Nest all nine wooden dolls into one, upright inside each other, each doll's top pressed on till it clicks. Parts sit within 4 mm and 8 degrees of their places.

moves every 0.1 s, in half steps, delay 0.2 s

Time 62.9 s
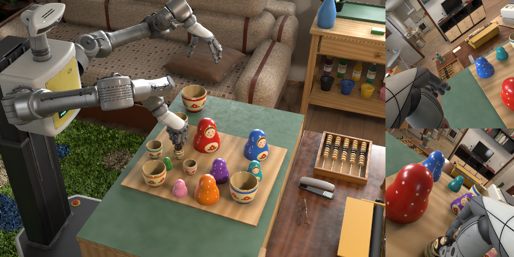C537 R485801622501600499589499455008t516533634i517567635m507549568r489547560e439704564 L510743690500600500404500529104t509510633i525388635m506387635r489387631e456744765

R496522499t500507498i501494498
R498514499t500502499i500498499
R498506499t500499500i500501500
R496504499
R496504499t500499500
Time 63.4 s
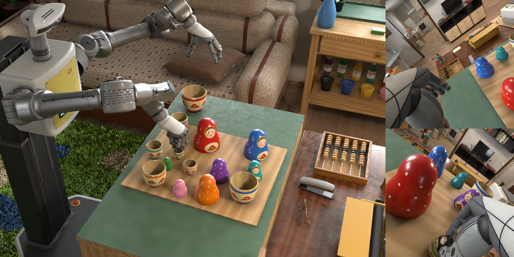C537 R485806622501600499589499455009t516533634i517567635m507549568r489547560e440708565 L510743690500600500404500529104t509510633i525388635m506387635r489387631e456744765

Rt500499500i500501500
Rt500497500i500503500
Rt499493500i500508500m500499503r500499503
Rt499495500m500498506r500499506
Ri500504500m500498508r500499506
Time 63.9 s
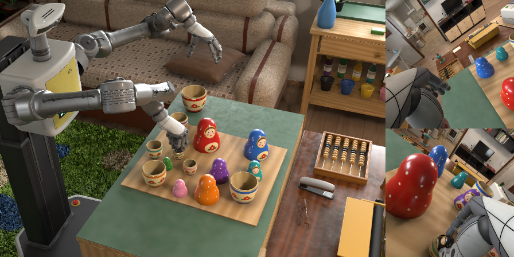C537 R485806622501600499589499455014t515530634i517570635m507548568r489547560e440708565 L510743690500600500404500529104t509510633i525388635m506387635r489387631e456744765

R497498497m499499507r500499506
R497482497m499501506r500498505
R496466499t500499500i500501500m500500502
R493462495m500501502r500499502
R488470487t500498500i500502500
